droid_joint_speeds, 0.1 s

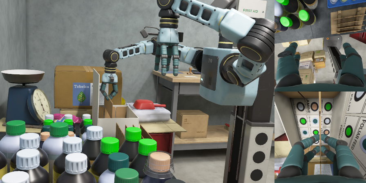R joints 111 45 -121 82 104 -76 23, 550 -290 918, 3 -4 -100, 99 15 2, 0, tips 19 -6 130, 19 6 130, -19 6 131, -19 -6 130. L joints 144 66 -111 111 -59 109 -43, 371 289 1137, 0 0 -100, 0 -100 0, 112, tips 19 66 131, 19 -66 131, -19 -66 131, -19 66 131. Torso joints 652. Base. Camera 565 1209 1226, -11 -98 -18, -99 10 6

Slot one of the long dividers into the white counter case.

[-0.25, -0.02, -0.02, -0.06, -0.11, 0.23, 0.00, 1.00, 0.000, 0.000, 0.000, 0.000, 0.000, 0.000, 0.000, 0.000, 0.000, 0.000, 0.000, 0.000, 0.00, 0.00, 0.00, 0.00, 0.00, 0.00, 0.00, 0.00, 0.000, 0.000, 0.000, 0.000, 0.000, 0.000, 0.000, 0.000, 0.000, 0.000, 0.000, 0.000, 0.000, 0.000, 0.000, 0.00]
